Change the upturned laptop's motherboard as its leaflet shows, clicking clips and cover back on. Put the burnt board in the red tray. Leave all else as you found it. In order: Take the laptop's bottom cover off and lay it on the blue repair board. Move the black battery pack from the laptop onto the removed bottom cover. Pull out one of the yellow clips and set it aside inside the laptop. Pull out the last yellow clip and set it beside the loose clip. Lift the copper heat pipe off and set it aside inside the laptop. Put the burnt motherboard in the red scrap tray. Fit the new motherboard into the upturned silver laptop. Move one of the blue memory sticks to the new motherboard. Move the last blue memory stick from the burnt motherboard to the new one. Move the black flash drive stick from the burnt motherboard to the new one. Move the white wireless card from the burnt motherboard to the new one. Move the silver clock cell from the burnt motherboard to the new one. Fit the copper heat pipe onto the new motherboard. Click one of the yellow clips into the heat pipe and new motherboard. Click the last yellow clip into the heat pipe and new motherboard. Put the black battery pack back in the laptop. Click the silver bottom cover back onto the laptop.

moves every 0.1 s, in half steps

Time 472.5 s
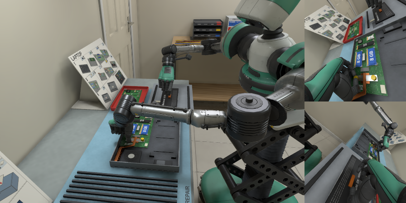C528 R522622501500600500485500401028t516516607i516577608m506543574r490540566l478539560e587582578 L474627414500600500535500406000t518464607i519443609m506455563r490457556l478458551e557571363

hold
L500492500
Lt502483489i503517488
Lt501494497i501506497
Lt500501500i500499500
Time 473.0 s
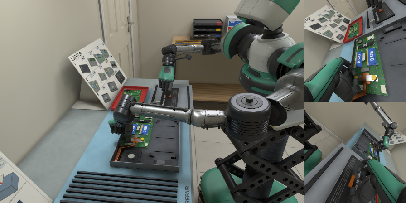C528 R522622501500600500485500401028t516516607i516577608m506543574r490540566l478539560e587582578 L474627414500600500535500406000t518464607i519443609m506455563r490457556l478458551e557571363

Lt500502500
Lt500503500i500497500
Lt500503499i500497500
Lt500505499i499493499m500501503r500501502l500501501
Lm500501507r500501504l501503503
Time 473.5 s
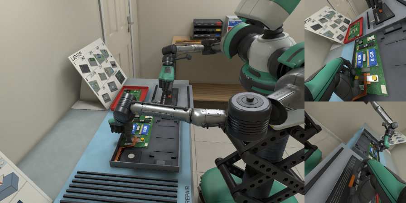C528 R522622501500600500485500401028t516516607i516577608m506543574r490540566l478539560e587582578 L474626414500600500535500406007t518469606i519438608m506456564r490458557l478459551e557571363

Lm500502507l500501504
Lm500501507r500501507l500501503
L500498500m500500505r500501505l500501506
L500486500r500501505
L502472499
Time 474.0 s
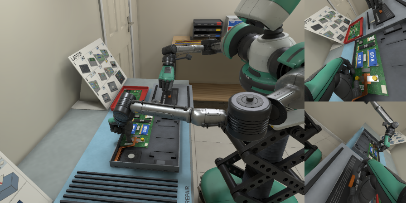C528 R522622501500600500485500401028t516516607i516577608m506543574r490540566l478539560e587582578 L474625414500600500535500406010t518471606i518435608m506457573r490460565l478461559e557571363

L503458495500492500500
L510450487500482500500
L520450468500472500500e533466448
L531458449500466500500
L541472433500462500500m500500501
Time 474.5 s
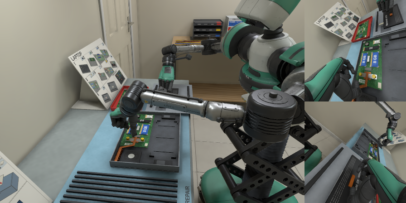C528 R522622501500600500485500401028t516516607i516577608m506543574r490540566l478539560e587582578 L479613406499600500553500415010t518471606i518435608m506457574r490460566l478461559e564564353

L548484423500462500500
L553494413499462498500
R500500500 L556498406499462498500
R500510500 L555500409500462500500
R502520499 L553500413502462499500i499499500
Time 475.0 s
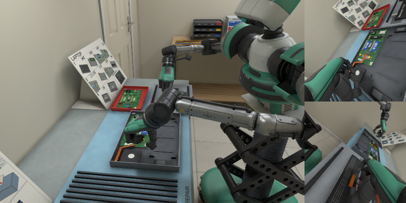C528 R522623501500600500485500401028t516516607i516577608m506543574r490540566l478539560e587582578 L492612384499600500578500438010t518471606i518435608m506457575r490460566l478461559e585562336

R502524499 L546502427502466499500
R500524500 L536504440499470498500
R500520500 L526506456499480498500
R500516500 L519508469
R500508500 L510506484500498500500
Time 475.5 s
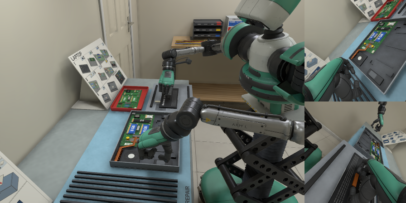C528 R522627501499600500485500401028t516517607i516577607m506543574r490540566l478539560e587583577 L501613372500600500588500453010t518471606i517434608m507457575r490460566l478461559e599562330

hold
Ri499501500
Rt500502500i500497500
Rt500505499i500495500
Rt501506500
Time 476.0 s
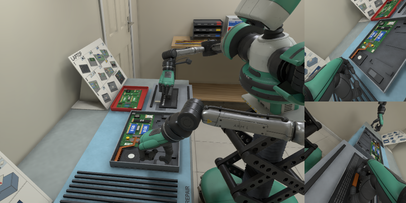C528 R522628500499600500485500401025t516519606i516574607m506543574r490540566l478539560e587583577 L501614371500600500589500453010t518471606i517434608m507457575r490460566l478461559e600562330

R500506500i501495501
Rt500498500i500496501
Rt500498500i500500501
Rt500504499i500496499m500500499r500500499l501501499
Rt500510498i501492497m500500497r500500497l501500497
Rt501514497i502488496
Rm500500497r500500497l501500497
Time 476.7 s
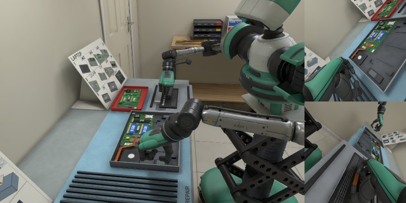C528 R522628500499600500485500401021t516521606i517571607m506543571r490540563l479539557e587584577 L501614372500600500588500453010t518471606i517434608m507457575r490460566l478461559e599562330

Rt501514497i502487496m500500497r500500497l501500497
Rm500500497r500500497
Rm500500497r500500497l500500498
R500504500m500500497r500500497l500500498
R500492500
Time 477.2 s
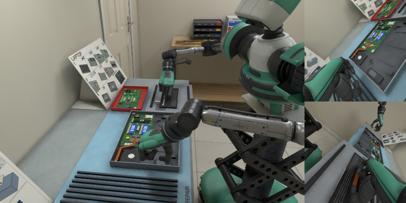C528 R522628500500600500485500401021t516521607i517571607m506544567r491540559l479539553e587584577 L501614372500600500588500453010t518471606i517434608m507457575r490460566l478461559e599562330

R500476500m500500497r500501498l500501498
R498454491
R498438476
R495440443500498500500t501514495m500501498r499501499l500501499
R489452414
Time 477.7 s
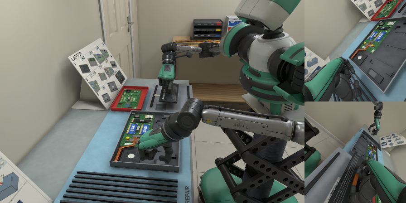C528 R521616493500600500486500401021t516521607i517571608m506544564r490541557l479540552e582586575 L501613372500600500588500453010t518471606i517434608m507457575r490460566l478461559e599562330

R483472393
R482488386r500501499l500501499
R483496383
R484498384498500501500
R484498384
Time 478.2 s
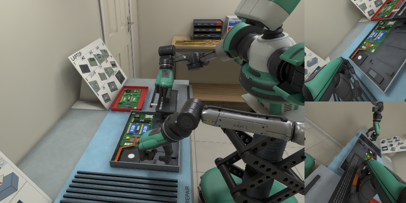C528 R517614464500600501486501401021t516521607i517571608m506545563r490542556l478542551e561597554 L500614372500600500588500453010t518471606i517434608m507457575r490460566l478461559e599562330

R484498384
R484498384
R482500386
R482502386
R482504386e463490409
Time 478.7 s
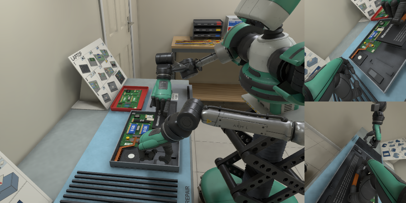C528 R513614434500600501486501401021t516521607i517571608m506545563r490542556l478542551e548599530 L500614372500600500588500453010t518471606i517434608m507457575r490460566l478461559e599562330

R484518394e475492418 Le500492500
R484532410497500503500
R489538442
R494536474
R498524494498500501500
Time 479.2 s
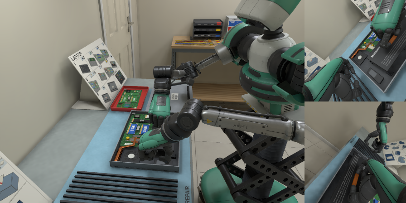C528 R510622418499600500486500401021t516521607i517571608m506545563r490542556l478542551e545599515 L500614371500600500588500453010t518471606i517434608m507457575r490460566l478461559e599561330

hold
hold
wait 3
R500496503
hold
hold
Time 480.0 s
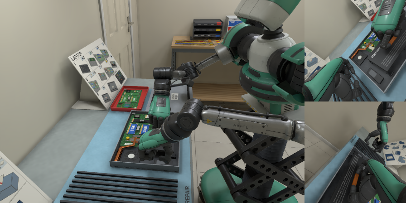C528 R510622418499600500487500401021t516521607i517571608m506545563r490542556l478542551e545599515 L500614372500600500588500453010t518471606i517434608m507457575r490460566l478461559e599561330

hold
R506506501
R510512502
R510516502
R506514501
R503512500
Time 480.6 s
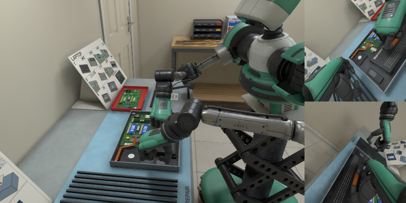C528 R512625418499600500487500401021t516521607i517571608m506545563r490542556l478542551e546601516 L500614372500600500588500453010t518471606i517434608m507457575r490460566l478461559e599561330

R500510500
R500510500
R501510502
R501506502
hold
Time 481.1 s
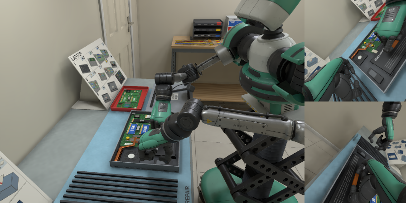C528 R512628418499600500487499401021t516521607i517571608m506545563r490542556l478542551e547602516 L500614372500600500588500453010t518471606i517434608m507457575r490460566l478461559e599561330

hold
Rt501507498i501493498
Rt500500501i500499500
Rt500499500i500501500
Rt500498500i500502500
R500502500t500497500i500502500
Rt499497500i499503500
Rt499495500i499505500m500499504r500499504l500499503
Rt499495500i499506500m500499507
Rm500499509r500497505l501498506
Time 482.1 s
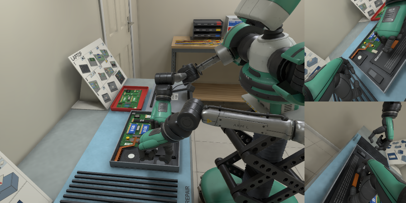C528 R512628418499600500487500401029t515517607i516577608m506543566r490541559l478541553e547602516 L500614372500600500588500453010t518471606i517434608m507457575r490460566l478461559e599561330

Rt500497500i500502500r500499505l500499503
R501496502i500499500m500500504r500500504
R501484502t501498500m500500502r500501503l500500502
R499466506500504500500t501502500i500498500m500500502r500500503l501499504
R500448513500514500500t501507499i501494499m500500499r500501500l501500502
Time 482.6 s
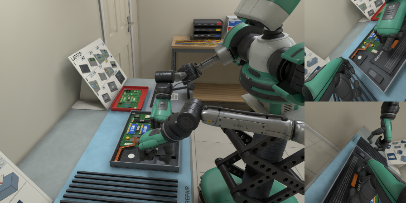C528 R512625419499600500486500401031t516515607i516578608m506543573r490540565l478539558e546601516 L500614372500600500588500453010t518471606i517434608m507457575r490460566l478461559e599561330

R499446531500524500500t500503499i500498500m500500501r500500501l501500502
R501454556500532500500t500503499i500496499m500501500
R498470581500536500500i500500501m500500501l500500501 L502498509500498500500
R497484598499538498500 L503500523
R496494606500538497500i500499500 L506500546500496500500
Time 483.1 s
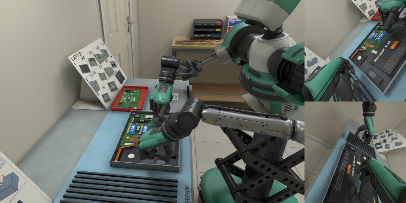C528 R511615431499600500462499407024t516519606i516574608m506544574r490540566l479539560e549600529 L501614372500600500589500454010t518471606i517434608m507457575r490460566l478461559e599561330

R497498611502536499500t501500500i500499500 L511500571500494500500
R496498613502536499500i500498499 L513500590500492500500
R496500613500536500500t501505499i501495498m500500499r500500499l500500499 L515502601500492500500
R496500613500538500500t500500501i500499500m500501500r500500501l501500500 L517502607498492501500
R495500612502538499500t500504499i501496499m500500499r500500499l500500499 L515502608498492501500e445494524
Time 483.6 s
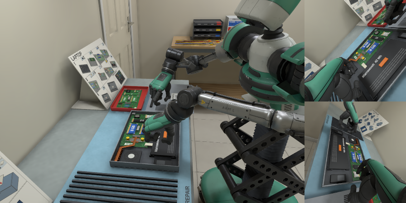C528 R510615463499600499432499427019t517522606i517570606m506543574r490540566l479539559e560600551 L504614396500600500591500460010t518471606i517434608m507457575r490460566l478461559e592562333

R495500612502536499500t500500501i500500501m500500501r500500501l500500501e557468580 L517502607500490500500e439492529
R495500612502536499500t500503500i500497500m500499500r500500499l500499500 L520502607500490500500
R495498615500536500500t501506499i501495499m500500497r500500497l500500498 L524500606500490500500
R496500613500538500500t500501500i500499500m500501500r499500500l501500500 L529500605500490500500
R496500613502538499500t500504499i500497499m500500499r500500499l500501499 L534500603500492500500
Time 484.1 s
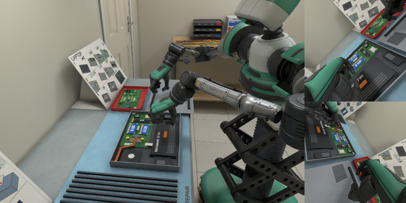C528 R508615492499600500412499453013t517527606i518566606m506543572r490540564l479539558e577590571 L509615423500600500594500467010t518471606i517434608m507457575r490460566l478461559e575561342

R495500612500538497500t500499501i499502502m500500502r500500502l500500502 L540502601498492501500e436496557
R494500613499536498500t500499500i500500501l500500501 L548502598498490501500e438494560
R495500615500536500500t501499501i500501501 L554500595500490500500e440496566
R497500611500538500500t500501500i500499500 L561500592500490500500e442500572
R496502603502540499500t501505499i501495498m500500499r500500499l500500499 L565500587500492500500e448500575
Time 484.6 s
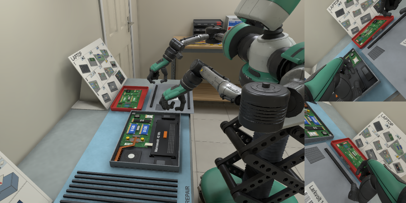C528 R507615521500600500401500484014t517526606i517567608m506543574r490540566l479539560e594561583 L521615448500600500597500475010t518471606i517434608m507457575r490460566l478461559e560561358

R497510595502538499500t500501500i500499500m500500501r500500501l501500500 L568500584501492502500e451502583
R497524582500536500500t500504499i500496499m500500499r500500499l500500499 L571502582500490500500e455504590
R498532561500530500500t500500501i500501501m500500501r500500501l500500501 L570512574498490501500e460510594
R498534535500520500500t500502499i500497499m500500499r500500499l500500499 L564526567498490501500e469516589
R500528516500512500500t500499501i500501501m500500501r500500501l500500501 L547536549500492500500
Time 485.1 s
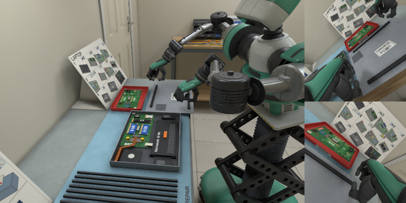C528 R505620538500600500401500511009t517530606i518565607m506543573r490540566l479539559e598547582 L537617467500600499598500482010t518471606i517434608m507457575r490460566l478461559e549562380

L525536528
L510526510500498500500
Rt500499500 L503512500
hold
L500500500
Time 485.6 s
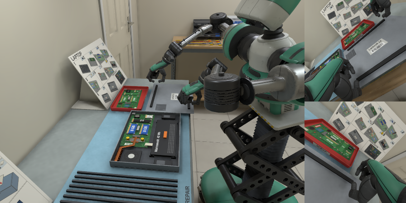C528 R506623539500600500401500514010t517529606i518565608m506543574r490540566l478539560e598548582 L542623472500600499599500485010t518471606i517434608m507457575r490460566l478461559e548566386

hold
R500506500 L500504500
R502516499 L501512502
R502524499 L503518503
R500526500 L500520503
R500524500 L500518503
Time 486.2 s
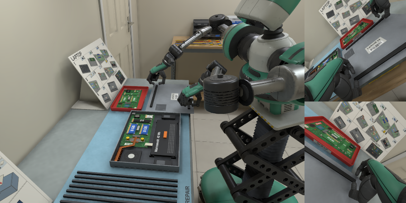C528 R506627539500600500401500514010t517529606i518565608m506543574r490540566l478539560e597551582 L542626473500600499599500485010t518471606i517434608m507457575r490460566l478461559e548567387

R500520500 L500516500
R500512500 L502510499
hold
hold
Rt500503500i500498500 L500502500t499498500i500503500
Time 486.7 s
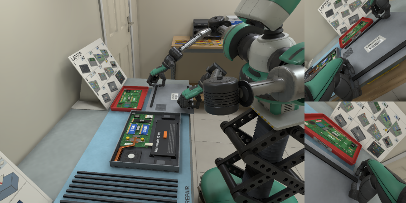C528 R505630539500600500401500514010t517529606i518565607m506543574r490540566l478539560e596552583 L542628473500600500599500485010t518471606i517434607m507457575r490460566l478461559e548568387

Rt500505500i500496500 Lt500495500i501505500
hold
Ri500496500 Li500504500
Rt500502500i500496500 Lt500503500i500504500
Rt500497500i500496500 Li500504501
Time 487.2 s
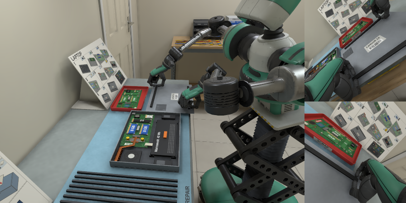C528 R506630539500600500401500514004t517533606i518560607m506543574r490540566l478539560e596552583 L542628473500600499599500485004t518467606i518440607m507457575r490460566l478461559e548568387

Ri500496501 Li501504501
Ri500496500 Li501504500
Ri500496500 Li501505500
Ri500495500 Li500505500
hold
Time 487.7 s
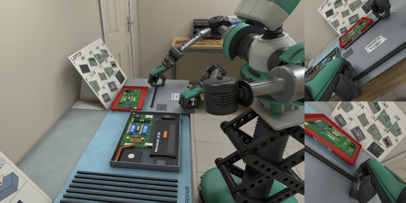C528 R505630539499600500401499514004t517530606i519556607m506543574r490540566l478539560e596552583 L542628473500600500599500486004t518471606i519445608m507457575r490460566l478461559e548568387

Ri500496500 Lt500496499i500502499
Rt501504499i501497499r500500499l500500499 Lt501488495i502509494m500500497r500500498l501499498
Rt501513495i502490494m500500498r500500497l501500497 Lt502481491i503515489r500500497
Rt502520490i504484488m500500497 Lt502480489i504518487m500500497l501499497
Rt502520488i504482486m500500497r500500497 Lt502479487i504521485m500500497r500500497
Rt502521488i504479485m500500497r500500497l501500497 L498504501i504521485m500500497r500500497l500500498
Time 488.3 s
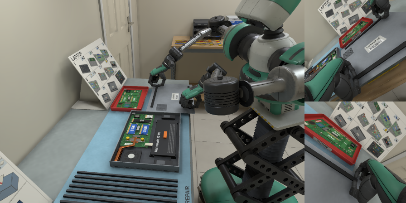C528 R506629539499600500401499514001t518533607i519555608m506543571r490540563l479539557e596552583 L542628473500600500599500485001t518467607i519445608m507456571r490460563l479460556e548568387

Rt502521487m500500497r500500497 Lm500500497l500500498
Rm500500497r500500497 Lm500500497r500500497l500500498
Rm500500497r500500497l500500498
Lm500500497r500499497l500499498
R500504500m500500497r500501497l500500498 L498504501
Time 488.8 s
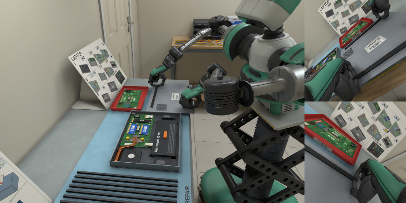C528 R506629539499600500401499514001t517533607i519555609m506543567r491540559l479539554e596552583 L542628473500600500599500485001t518467607i519445609m507456566r491459558l479460553e548568387

R500494500 L498494501m500500497l500499498
R499480498m500500497l500501498 L497480500r499499498l500499498
R495460494 L495460497e500476490
R493448485i505478482m500501498r499501499 L492448486i505522483m500499499r499499499e502468480
R480454462502498499500 L478454464e509472454
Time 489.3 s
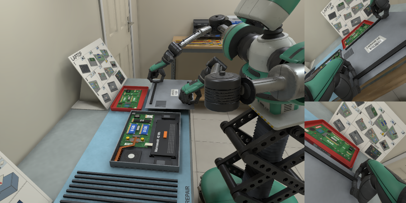C528 R504622537500600500401500514001t517533607i519555609m506544563r490541557l479540551e597551582 L541620471500600500599500485001t517467608i519445609m507456563r490458556l478458551e548565385

R465468441m500502499r499501499l500501500 L464468442e518480427
R453484430500500500500 L453484430502500499500e527488416
R451494426 L453494425e535492416
R454498421r500502499l500501499 L454498421
R459496420 L459498420
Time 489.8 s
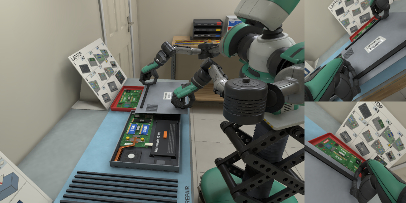C528 R493619519500600500401500514002t518533607i519555609m506546563r490543556l478542551e582588574 L530617453500600500599500485001t517467608i519445609m507455563r490458556l478458551e555562365

R460498419 L462498421
R462500421e431536437 L463500419
R466500420e437526438 L465500418
R470498419e441520437 L469498417499500498500
R473498416 L473498416
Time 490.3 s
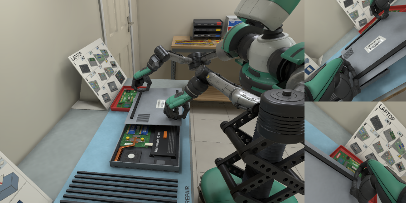C528 R485619498501600500401501514002t518533607i519555609m506546563r490543556l478542550e564598557 L521617432500600499599500485001t517467608i519445609m507455563r490458556l478458551e569561348

R475498415 L478498415
R479498414 L479500414502500499500e566496452
R482500414 L482500414e567496456
R488500415 L487498413e570498459
R489500414 L489498414e568502466
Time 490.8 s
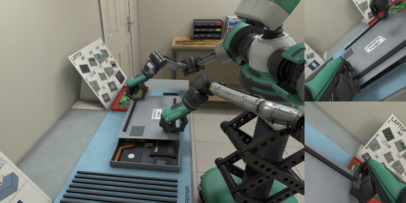C528 R480619476501600500401501514002t518533607i519555609m506546563r490543556l478542550e553600539 L516617410500600500599500485001t517467608i519445609m507455563r490458556l478458551e586561336

R491498412 L491498412e570500466
R492498414 L492500414e565500473
R496506421500502500500 L494506420500500500500
R496508431 L495510430
R498516453 L498516453
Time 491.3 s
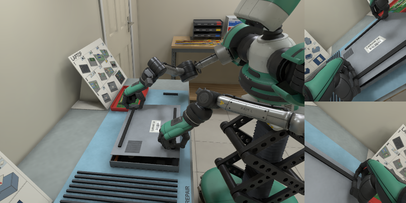C528 R479620455501600501401501515002t518533607i519555609m506546563r490543556l478542550e546600522 L514619389500600500599500485001t517467608i519445609m507455563r490458556l478458551e601562330

R498518476 L498518476
R499512493498500501500 L499512493
hold
hold
hold
R499506498 L500504497
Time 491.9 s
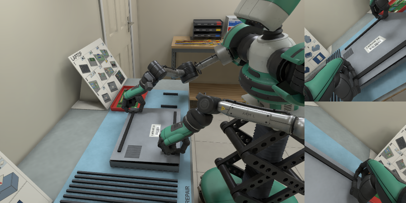C528 R479622454500600500401500515002t518533607i519555609m506546563r490543556l478542550e546600520 L514621387500600499599500485001t517467608i519445609m507455563r490458556l478458551e603562329

R497512497 L496508495
R497514497 L496512495
R499510498 L499510498
R500508500 L503508500
R501506502 L503508500
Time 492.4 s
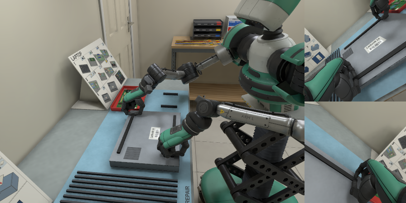C528 R478625453500600500401500515002t518533608i519555609m506546563r490543556l478542550e547601519 L514623387500600499599500485001t517467608i519445609m507455563r490458556l478458551e603563329

R501508502 L503510500
R500514500e503498503 L503514500
R500518500 L500520500
R500522500 L500524500
R500528500 L502528499i505521484r500499499
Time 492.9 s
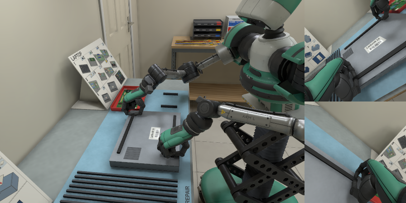C528 R478625453499600500401499515002t518534607i519556609m506546563r490543556l478542550e547601520 L514624387498600499599501485001t517467607i519445609m507455563r490458556l478458551e603563329

R500532500 L500532500
Ri505478484 L500532500
hold
R500522500 L500524500
R500514500 L500516500
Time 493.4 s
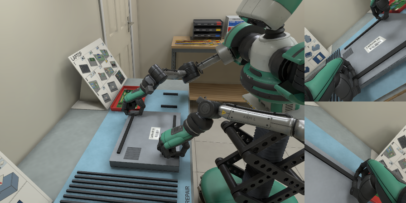C528 R478626453498600499401498515002t517534606i519556608m506546563r490543556l478542550e547601520 L514624387498600499599502485001t517466607i519444608m507455563r490457556l478458551e603563329

R498506501 L500508500
R500500500 L500502500
L500500500
R500500500
R501500502
hold
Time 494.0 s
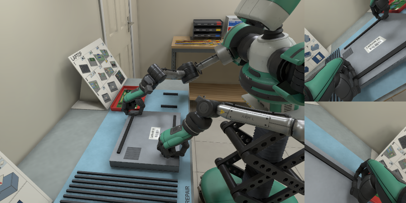C528 R478625453500600500401500515002t517534607i518556609m506546563r490543556l478542550e547601520 L514624387500600499599500485001t517467607i519444609m507455563r490457556l478458551e603563329

hold
R500498500 L501498502
R500494500 L500496500
L500496500
hold
hold
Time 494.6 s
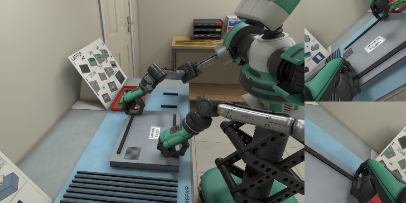C528 R478625453500600500401500515002t517534607i518556609m506546563r490543556l478542550e547601520 L514623387500600499599500485001t517467607i519445609m507455563r490457556l478458551e603563329

R500492500 L500492500
R500486500 L500486500
hold
L503496500
hold
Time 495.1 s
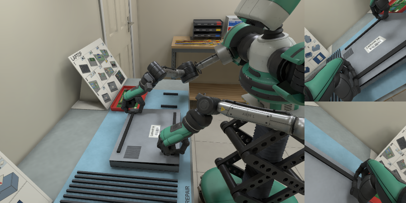C528 R478623453500600500401500515002t517534607i518556609m506546563r490543556l478542550e546600519 L514621387500600499599500485001t517467607i519445609m507455563r490457556l478458551e603562329

hold
R501502502 L502502499
R504504502 L502506499500502500500
R504508502 L502510499
R501508502 L502510499
R500508500 L500508500
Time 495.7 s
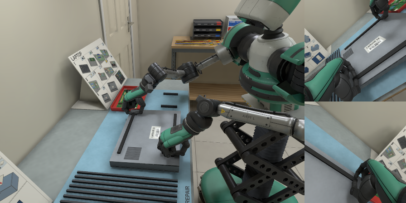C528 R479624453500600500401500515002t517534607i518555609m506546563r490543556l478542550e547601520 L514623387500600499599500484001t518467607i519445609m507455563r490457556l478458551e603563329

R500508500 L501508502
R501510502 L503510500
R501512502 L503514500
R500518500 L502518499
R500522500 L502522499
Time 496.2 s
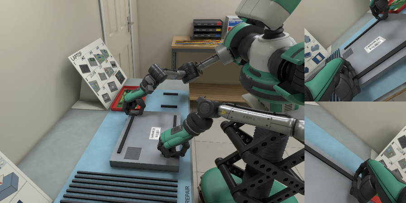C528 R479625453499600500401499515002t517534607i518556609m506546563r490543556l478542550e547601520 L514624387499600499599501484001t518466607i519444609m507455563r490457556l478458551e603563329

R500526500 L500528500
R500532500 L500534500
hold
hold
R499522498 L500524500
